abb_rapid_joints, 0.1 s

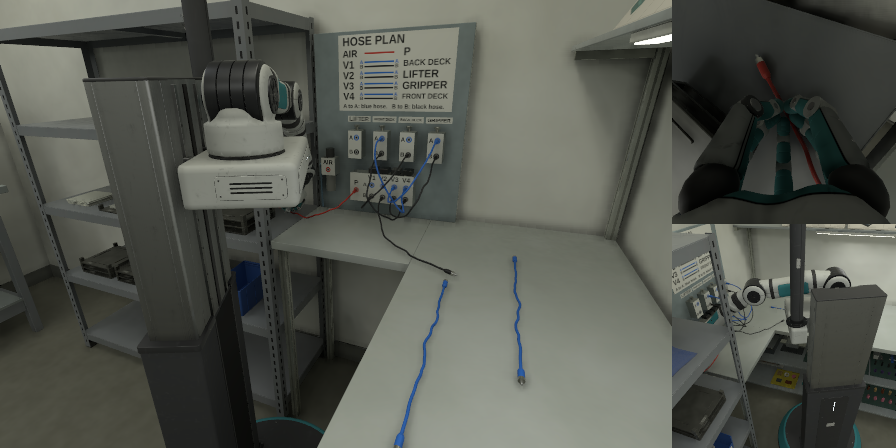R joints -85 88 47 -116 -27 -95, 26 793 13, -37 51 -78, 46 -63 -63, 12, tips 0 -13 147, 12 -4 147, 10 11 148, -9 11 148, -12 -4 147. Torso joints 895. Base. Camera 224 -713 530, 1 93 -37, 100 -2 -2
MoveAbsJ [-85.0,88.4,47.4,-116.1,-27.1,-95.1], vmax, fine, tool0;
g_MoveTo 12.2;
Set_thumb [0.0,-13.1,146.9];
Set_index [12.2,-4.1,146.9];
Set_middle [9.6,11.1,147.7];
Set_ring [-9.1,11.2,147.7];
Set_little [-12.3,-4.0,146.6];
Set_torso [895.3];
Set_base [0.0,0.0,0.0];

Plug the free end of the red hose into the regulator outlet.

MoveAbsJ [-84.0,85.3,52.9,-114.5,-27.2,-99.0], vmax, fine, tool0;
g_MoveTo 8.7;
Set_thumb [0.0,-13.2,146.0];
Set_index [12.3,-3.9,147.3];
Set_middle [6.4,10.0,147.1];
Set_ring [-6.4,10.4,147.0];
Set_little [-11.7,-4.0,146.9];
Set_base [0.0,0.1,0.0];
